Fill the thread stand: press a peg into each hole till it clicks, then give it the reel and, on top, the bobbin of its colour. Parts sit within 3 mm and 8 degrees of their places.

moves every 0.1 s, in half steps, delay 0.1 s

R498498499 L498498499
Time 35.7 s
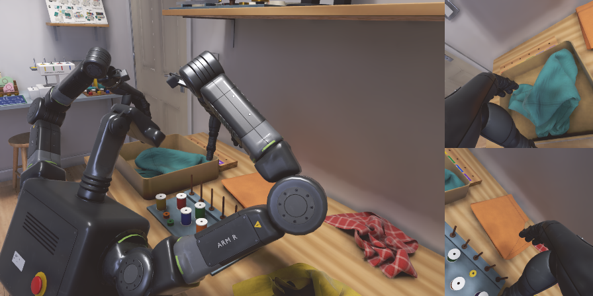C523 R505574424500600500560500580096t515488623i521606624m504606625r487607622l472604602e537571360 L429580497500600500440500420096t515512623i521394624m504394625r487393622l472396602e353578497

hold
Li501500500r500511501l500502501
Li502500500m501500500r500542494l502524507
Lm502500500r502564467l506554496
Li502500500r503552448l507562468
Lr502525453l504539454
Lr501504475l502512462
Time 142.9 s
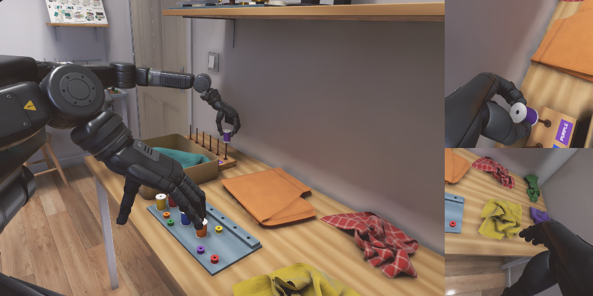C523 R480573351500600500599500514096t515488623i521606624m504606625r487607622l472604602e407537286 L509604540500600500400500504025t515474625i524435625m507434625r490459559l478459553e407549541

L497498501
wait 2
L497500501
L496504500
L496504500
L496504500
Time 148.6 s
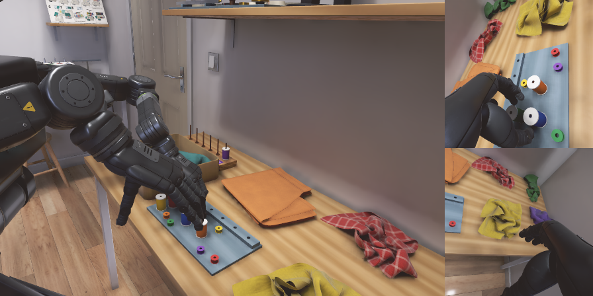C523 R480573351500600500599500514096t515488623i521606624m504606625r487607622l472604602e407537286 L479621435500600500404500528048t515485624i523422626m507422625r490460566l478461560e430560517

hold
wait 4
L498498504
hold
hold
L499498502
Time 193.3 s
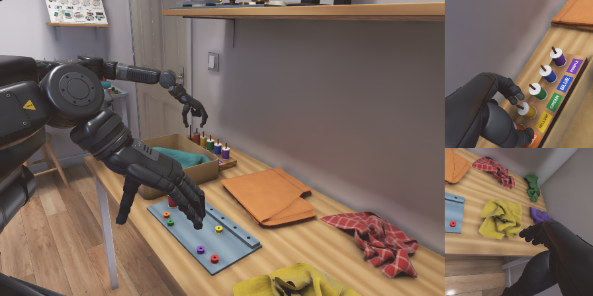C523 R479573351500600500599500514096t515488623i521606624m504606625r487607622l472604602e407537286 L472605560502600500401502486048t515485625i524422625m506422626r490460566l479460559e370546554

L492506377
L492506377
L494504378
L495504376499500502500e529496498
L493504375
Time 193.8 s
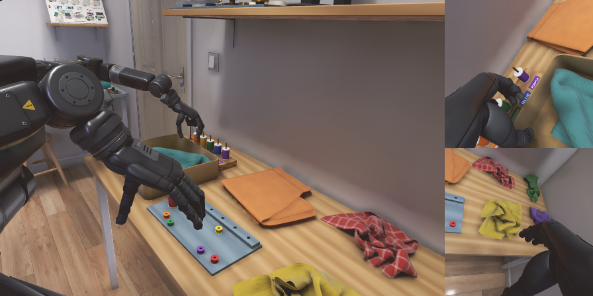C523 R479573351500600500599500514096t515488623i521606624m504606625r487607622l472604602e407537286 L471606530501600500401501486048t515485625i524422625m506422626r490460566l479461559e373546554

L494504378
L493506380
L492506377
L492506377500502500500
L492506377e581508474
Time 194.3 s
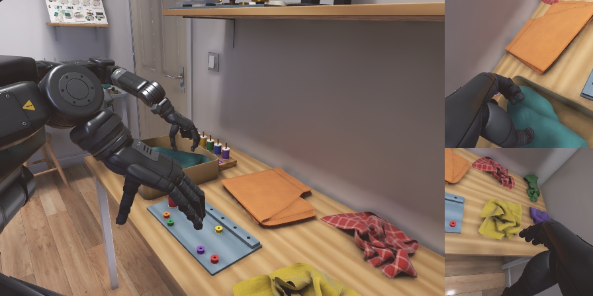C523 R480573351500600500599500514096t515488623i521606624m504606625r487607622l472604602e407537286 L469608500501600500401501487048t515485625i524422625m506422626r490460566l479461559e387548551

L492506377e591508463
L493504380499500502500e597508453
L493506380
L493516384
L492528390
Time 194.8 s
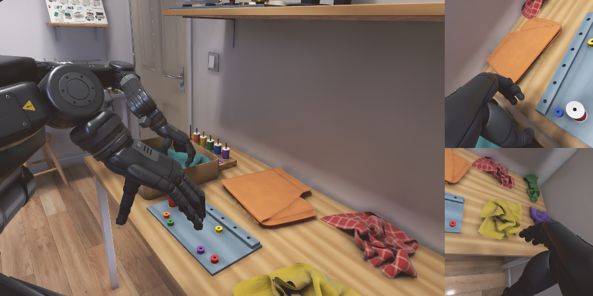C523 R480573351500600500599500514096t515488623i521606624m504606625r487607622l472604602e407537286 L467610470500600500401500487048t515485625i524422625m506422626r490460566l479461559e410552539

L493540417
L496548445
L497546473e521524475
L497534489
L498518499
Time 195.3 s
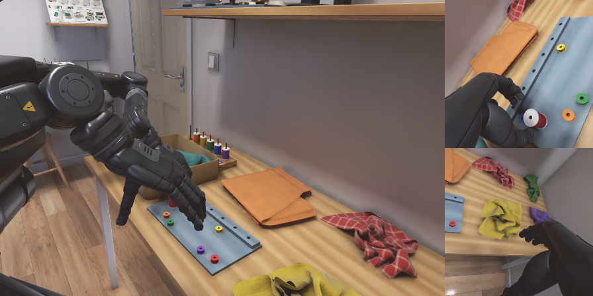C523 R480573351500600500599500515096t515488623i521606624m504606625r487607622l472604602e407537286 L466620457500600500401500487048t515485625i524422625m506422626r490460566l479461559e420559530

hold
hold
hold
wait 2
L497498505
hold
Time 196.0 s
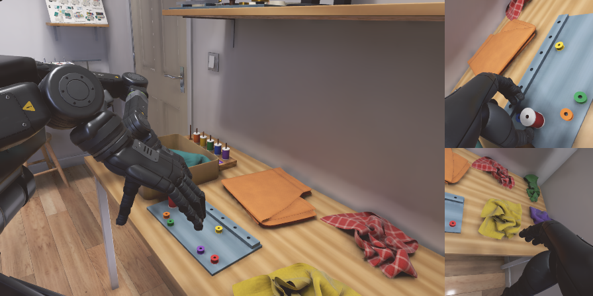C523 R480573351500600500599500514096t515488623i521606624m504606625r487607622l472604602e407537286 L466621457500600500401500487048t515485625i524422625m506422626r490460566l479461559e419559530

hold
hold
L500518500t500497500i500503500m500504500
L500536500t500495500i500505500m500506500
L498544499t500495500i500505500
L497534501t500495500i500505500m500506500
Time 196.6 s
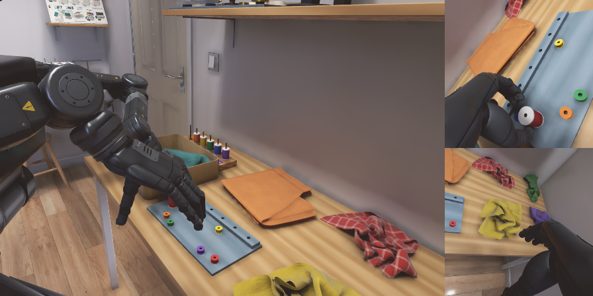C523 R480573351500600500599500514096t515488623i521606624m504606625r487607622l472604602e407537286 L466626457500600500401500487041t515482625i524425626m506426626r490460566l479461559e419563529

L497520501t500496500i500505500m500506500
L499506502t500496500i500506500m500506500
Lt500496500i500506500m500506500
Lt499495500i500506500m500506500
Lt499495500i500506500m500506500
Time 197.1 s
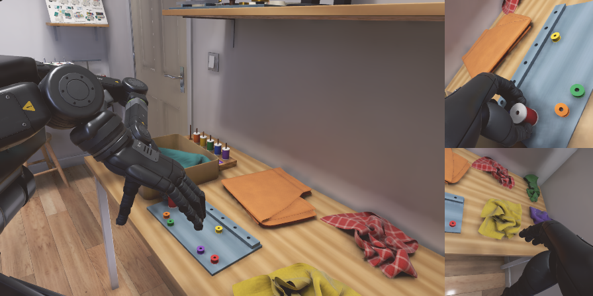C523 R480573351500600500599500514096t515488623i521606624m504606625r487607622l472604602e407537286 L466630457500600500401500487028t516476625i524434626m506434626r490460566l479461559e419564529

Lt499500500i500504500m500501499
Lt501494498i499502499m500503498r500500499
L499494502t501491498m500503498r500500497l500500497
L499484502i499502499m500504499
L499466502t501493499r500500497
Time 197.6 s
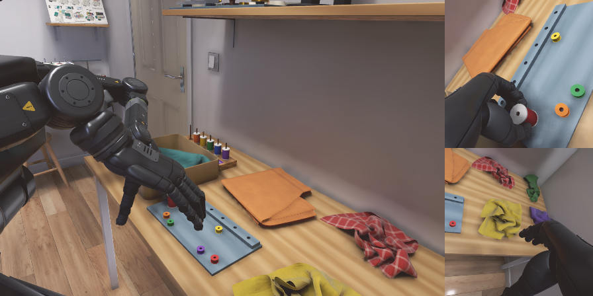C523 R480573351500600500599500514096t515488623i521606624m504606625r487607622l472604602e407537286 L466629457500600499401500487025t515476624i524435625m506436626r490460564l479461558e419564529

L499446502r500499498l500499498e506466506
L499424506r500499498
L498406517
L498406540
L499424572
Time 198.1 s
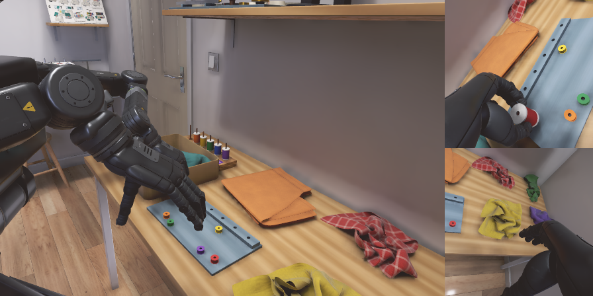C523 R480573351500600500599500514096t515488623i521606624m504606625r487607622l472604602e407537286 L466613459501600499401500487025t516476625i524435626m506436626r490459561l478460555e417554533

L499450598500498500500t500493499i500504499r500499499e425458562
L498470611l500500499
L496482614500496500500
L498488615
L499488614
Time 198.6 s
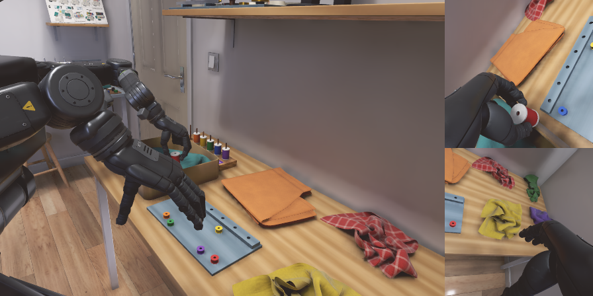C523 R480573351500600500599500515096t515488623i521606624m504606625r487607622l472604602e407537286 L466603483500600500401500485025t515476625i524436625m506436626r490458560l478460554e396547548

L500488616500498500500t500492498r500500499
L498488615500496500500
L498488615l501500499
L499490614502496501500m500505498
L499490614
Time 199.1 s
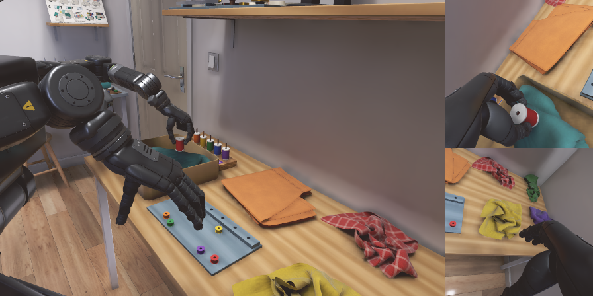C523 R480573351500600500599500514096t515488623i521606624m504606625r487607622l472604602e407537286 L466601512500600499401500483025t515475624i524436625m506436626r490458559l479460554e375546554

L499488614
L499488614500498500500
L499490614500496500500
L499490614
L499488614501496498500
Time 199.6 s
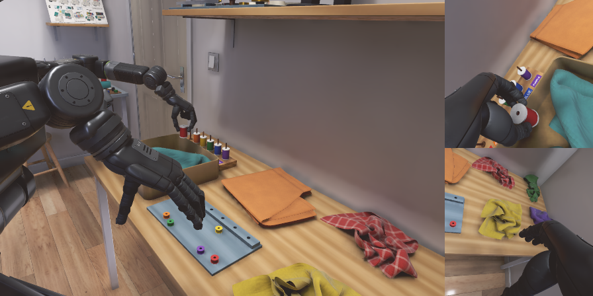C523 R479573351500600500599500514096t515488623i521606624m504606625r487607622l472604602e407537286 L466598540500600500402500481025t515476624i524436625m506436626r490458559l479460554e365545555

L500488612
L499488614
L500488612500498500500e506494501
L499488614502496501500e518494501
L500488612e523494499
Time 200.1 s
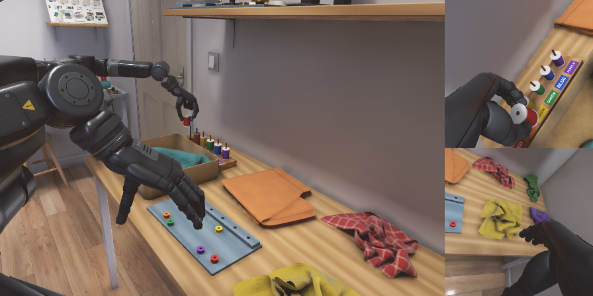C523 R479573351500600500599500514096t515488623i521606624m504606625r487607622l472604602e407537286 L466596568500600499402500479025t515476624i524436625m506436626r490458559l479460554e365544555

L499498609502498501500
L501508603501498498500
L499524584
L499538561503498499500
L499540536502498501500
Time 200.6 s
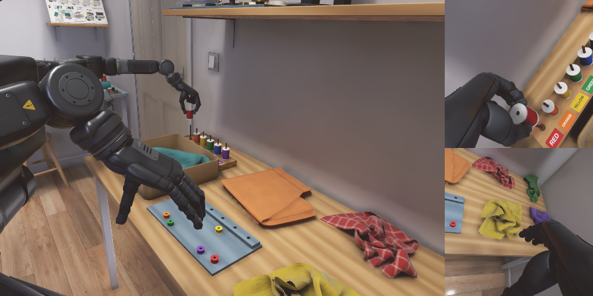C523 R480573352500600500599500514096t515488623i521606624m504606625r487607622l472604602e407537286 L466598593500600499403500477025t515476624i524436625m506436626r490458559l479460554e373546554

L500532516
L500518504
hold
L499500497
Lt501492499i499504499m500504499
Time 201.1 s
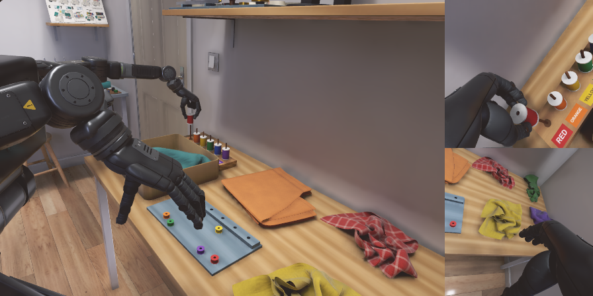C523 R480573351500600500599500514096t515488623i521606624m504606625r487607622l472604602e407537286 L466604596500600500403500476025t515476624i524436625m506436626r490458559l479460554e375547554

hold
hold
hold
L500498496
hold
L500496496
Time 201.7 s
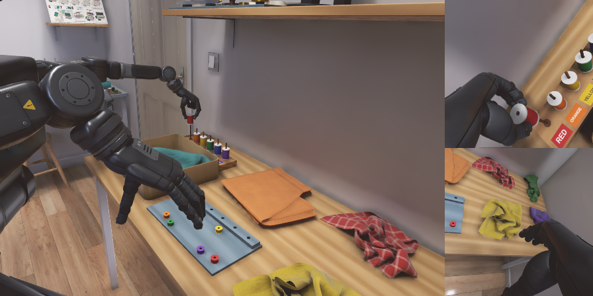C523 R480573351500600500599500514096t515488623i521606624m504606625r487607622l472604602e407537286 L466605596500600500403500476025t516476625i524436625m506436626r490458559l479460554e375547554

hold
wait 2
L500500500
L502504501
L503512499
L501518498
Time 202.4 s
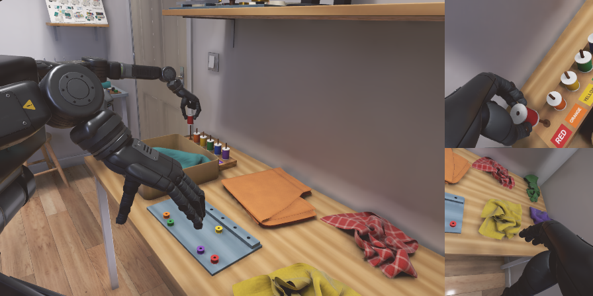C523 R480573351500600500599500514096t515488623i521606624m504606625r487607622l472604602e407537286 L466606596500600500403500476025t516476625i524436625m506436626r490458559l479460554e376547554

L501528498
L500536500
L498548499
L498554499
L501554498
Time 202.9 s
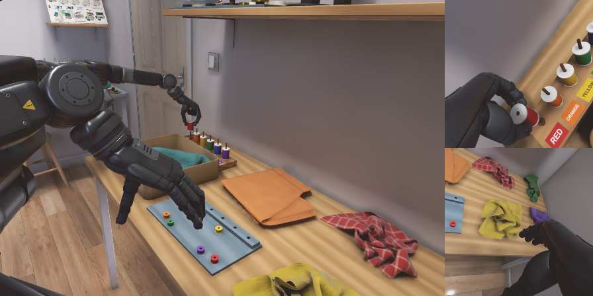C523 R480573351500600500599500514096t515488623i521606624m504606625r487607622l472604602e407537286 L466616596500600500403500476025t516476625i524436625m506436626r490458559l479460554e377551553

L500546500e515512497
L500532500
L498518499
L499506497
hold
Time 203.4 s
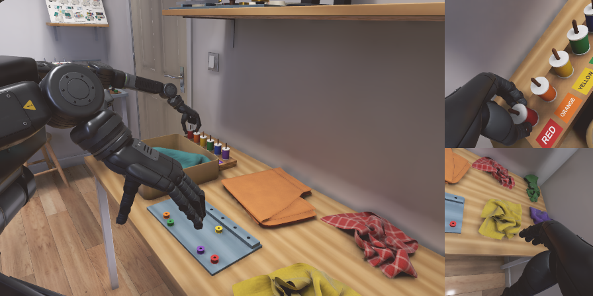C523 R480573351500600500599500514096t515488623i521606624m504606625r487607622l472604602e407537286 L466624596500600500403500476025t516476625i524436625m506436626r490458559l479460554e380553553

L501498498
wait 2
L499498497500502500500t500496499i500502499m500502499
L498498499500504500500t501500500i500501500m500501500
L500498500500504500500t500501500i500499500m500499500
L500498500500504500500t500501500i500498500m500498500
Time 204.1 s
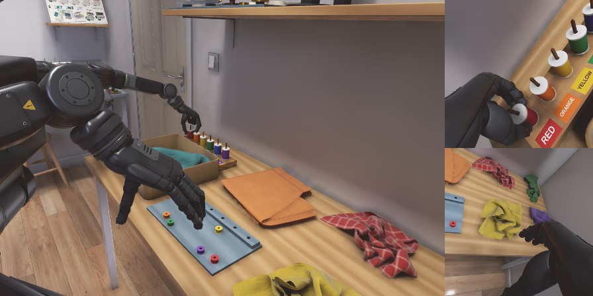C523 R480573351500600500599500514096t515488623i521606624m504606625r487607622l472604602e407537286 L466624596500600500403500478026t516477625i524435625m506436626r490458559l479460554e380553552

Lt500502500i500497500m500497500
L498496499500502500500t500503500i500497500m500497500
L499490497500502500500t499506500i500492500m500491500r500500502l500500502
L498478499t499503500r500500503
L500444500m500494499r499500503
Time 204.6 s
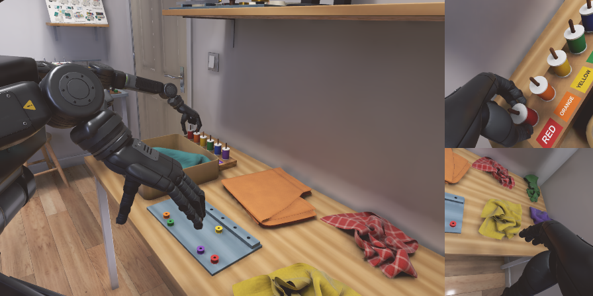C523 R480573352500600500599500514096t515488623i521606624m504606625r487607622l472604602e407537286 L466623596500600500402500480037t516481625i524429625m506429626r490459560l479460554e380553553

L501414498t500499499r499500503l500500502
L501406489
L501424478i499500500r500500502l500500502
L507442445500502500500r500500502l500500502
L512458411500504500500
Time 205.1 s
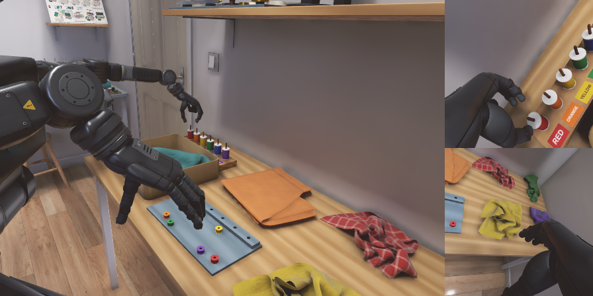C523 R479573351500600500599500514096t515488623i521606624m504606625r487607622l472604602e407537286 L466606593500600500402500480041t515481624i524426625m506425625r490459564l478460557e374547554

L516478388r500501501
L515494381500504500500l500501501
L516506379500504500500r500501501e492490502
L516510379497504501500e498496499
L518510380497504501500l501500500e507498499
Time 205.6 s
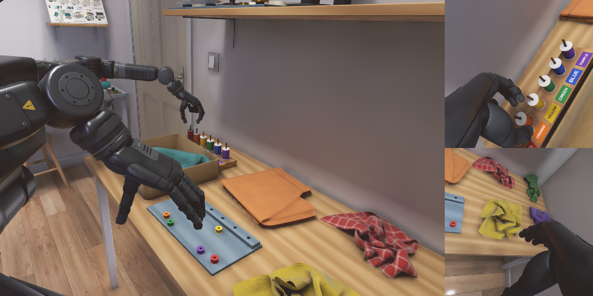C523 R479573351500600500599500514096t515488623i521606624m504606625r487607622l472604602e407537286 L470603566500600501401500483041t515481624i523426625m506425625r490460566l478461559e369545555

L516510379499504502500e517502498
L516508379500504500500e524500497
L517510377500504500500
L516512379498504499500
L518510380498504499500
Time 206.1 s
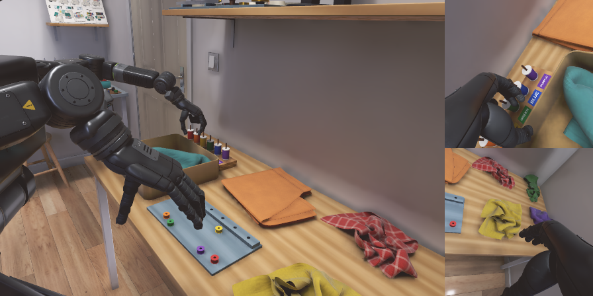C523 R479573351500600500599500514096t515488623i521606624m504606625r487607622l472604602e407537286 L474605537500600500401500486041t515481624i523426625m506425625r490460566l479461559e376546554

L517508382500504500500
L515510381500504500500e563504485
L516510379500504500500
L517508382500504500500
L516508379499504502500
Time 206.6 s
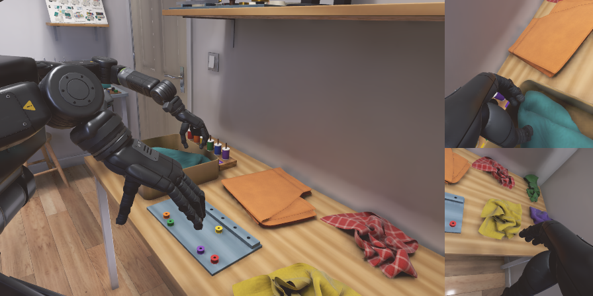C523 R480573351500600500599500514096t515488623i521606624m504606625r487607622l472604602e407537286 L478608507500600500401500490041t515481624i523426625m506425625r490460566l479461559e392548549

L515510381499504502500
L515512381498504499500e581510456
L515510381498504499500e583508448
L515510381500504500500
L515510381500504500500
